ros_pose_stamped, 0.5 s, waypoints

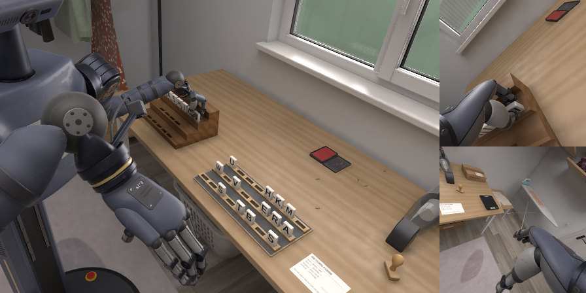R 513 -203 1225, 0 0 -100, 100 0 0, 96, tips 15 -12 123, 21 106 124, 4 106 125, -13 107 122, -28 104 102. L 165 716 878, -3 5 -100, -51 -86 -3, 7, tips 15 -35 124, 24 -57 125, 6 -58 124, -10 -43 55, -22 -42 51. Base. Camera 680 -490 1646, -26 78 -58, 93 36 8
right_pose: {position: {x: 0.5126, y: -0.2030, z: 1.2249}, orientation: {x: -0.708, y: -0.707, z: 0.000, w: 0.001}}
right_gripper: {position: 0.0960}
right_thumb: {thumb_x: 0.0149, thumb_y: -0.0120, thumb_z: 0.1231}
right_index: {index_x: 0.0211, index_y: 0.1057, index_z: 0.1242}
right_middle: {middle_x: 0.0039, middle_y: 0.1063, middle_z: 0.1253}
right_ring: {ring_x: -0.0126, ring_y: 0.1067, ring_z: 0.1216}
right_little: {little_x: -0.0282, little_y: 0.1044, little_z: 0.1022}
left_pose: {position: {x: 0.1654, y: 0.7159, z: 0.8780}, orientation: {x: -0.965, y: 0.262, z: 0.022, w: 0.021}}
left_gripper: {position: 0.0071}
left_thumb: {thumb_x: 0.0149, thumb_y: -0.0353, thumb_z: 0.1242}
left_index: {index_x: 0.0238, index_y: -0.0571, index_z: 0.1254}
left_middle: {middle_x: 0.0065, middle_y: -0.0578, middle_z: 0.1243}
left_ring: {ring_x: -0.0101, ring_y: -0.0426, ring_z: 0.0555}
left_little: {little_x: -0.0220, little_y: -0.0422, little_z: 0.0506}
base: {forward: 0.0000, left: 0.0000, turn_left: 0.000}

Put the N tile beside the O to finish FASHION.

left_pose: {position: {x: 0.1647, y: 0.7165, z: 0.8755}, orientation: {x: -0.965, y: 0.261, z: 0.005, w: 0.016}}
left_gripper: {position: 0.0090}
left_thumb: {thumb_x: 0.0152, thumb_y: -0.0343, thumb_z: 0.1241}
left_index: {index_x: 0.0237, index_y: -0.0593, index_z: 0.1255}
left_middle: {middle_x: 0.0058, middle_y: -0.0599, middle_z: 0.1248}
left_ring: {ring_x: -0.0104, ring_y: -0.0420, ring_z: 0.0559}
left_little: {little_x: -0.0217, little_y: -0.0422, little_z: 0.0506}
base: {forward: -0.0001, left: 0.0001, turn_left: 0.000}
